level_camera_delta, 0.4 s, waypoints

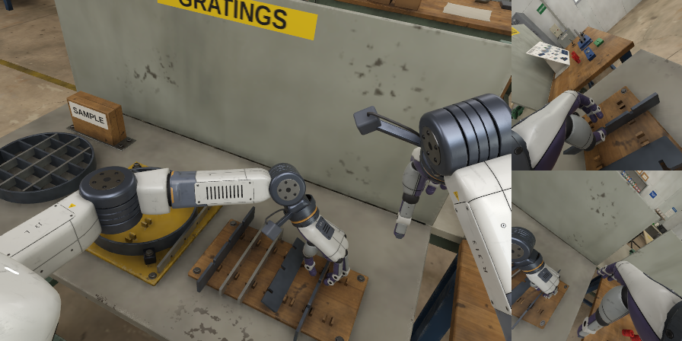R 263 398 427, 0 100 0, 45 0 89, 96, tips 15 -12 123, 21 106 124, 4 106 125, -13 107 122, -28 104 102. L 185 669 493, 5 100 -2, -89 5 45, 19, tips 15 -30 124, 24 -64 125, 7 -64 125, -10 -40 66, -21 -39 60. Camera 734, 4 63 78, 100 -7 0

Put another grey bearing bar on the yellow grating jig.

R500500500 L501529500500500500501t500500500m500500500r500500500l500500499
